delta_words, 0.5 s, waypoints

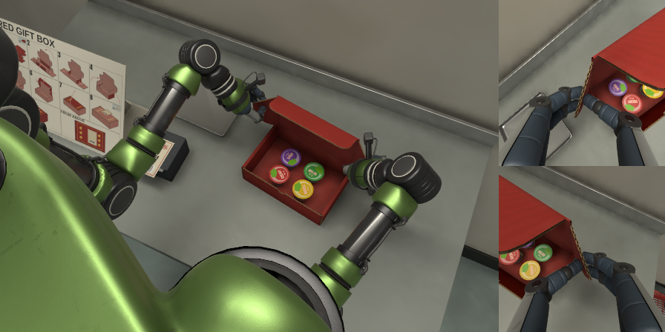R 248 957 489, 14 80 58, 98 -19 3, 0, tips 0 -6 143, 12 6 146, -12 12 145. L 8 957 660, 51 80 31, 28 19 -94, 0, tips 0 9 143, 12 -4 145, -12 -8 145. Base. Camera 1147, -2 89 45, 100 2 0

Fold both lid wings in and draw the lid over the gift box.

R left 28 down 4 near 2 tipaway 4 cw 20 tipleft 17t500510495i500487494m500491497 L right 7 down 3 near 27 tipnear 15 ccw 20 tipright 9t500491496i500512494m500507496 B500500500
